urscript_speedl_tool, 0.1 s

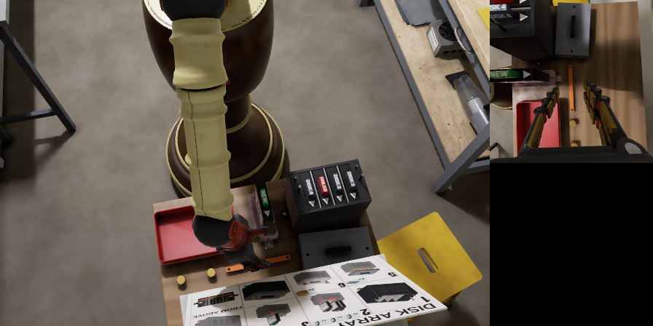R 13 1109 285, 30 95 6, 20 0 -98, 54. Base. Camera 1260, -1 90 43, 100 2 0

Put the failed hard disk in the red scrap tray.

speedl(in_tool([0.195, -0.061, -0.098, 0.00, 0.65, 0.01]), a=5)
rq_move(147)
set_base([0.000, 0.000, 0.00])
